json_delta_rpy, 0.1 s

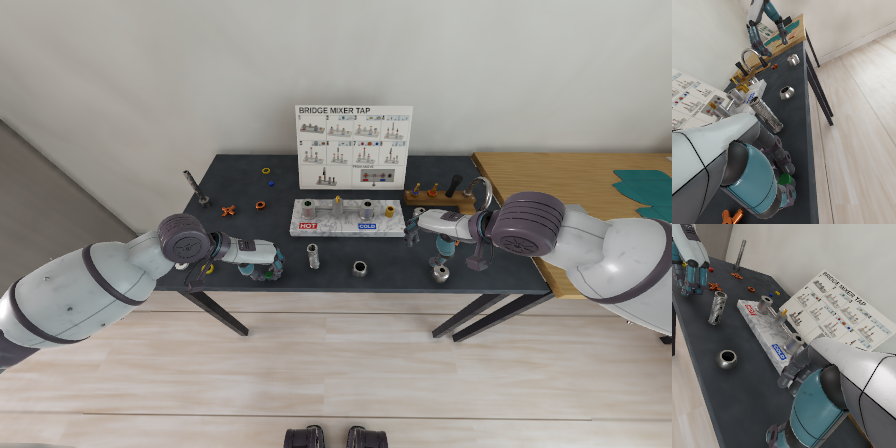R 524 -226 898, 1 0 -100, 83 55 1, 56, tips 22 20 153, 34 96 154, 9 96 154. L 493 205 806, 0 -1 -100, -41 91 -1, 11, tips 22 -41 153, 34 -74 154, 9 -72 154. Base. Head 1 52. Camera 203 1 1408, 62 1 -78, 2 -100 0

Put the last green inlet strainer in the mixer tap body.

{"left": {"grip": 0.00}}
